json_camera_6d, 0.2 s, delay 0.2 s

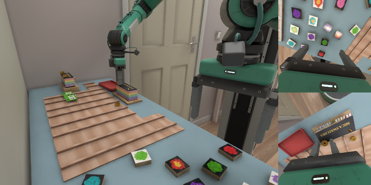R -102 -57 819, -1 94 35, 31 33 -89, 35. L 169 60 323, 0 94 35, -71 -24 66, 110. Base. Camera 304, 0 -94 -34
{"right": {"position": [-0.102, -0.057, 0.819], "rotation": [0.951, -0.101, 0.292, 0.309, 0.335, -0.890], "gripper": 0.035}, "left": {"position": [0.169, 0.060, 0.323], "rotation": [-0.701, 0.245, -0.670, -0.714, -0.243, 0.657], "gripper": 0.110}, "base": [0.000, 0.000, 0.000]}

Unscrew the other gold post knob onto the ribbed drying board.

{"right": {"position": [-0.102, -0.056, 0.819], "rotation": [0.689, -0.247, 0.682, 0.725, 0.245, -0.644], "gripper": 0.021}, "left": {"position": [0.169, 0.060, 0.323], "rotation": [-0.701, 0.244, -0.670, -0.714, -0.244, 0.657], "gripper": 0.110}, "base": [0.000, 0.000, 0.000]}
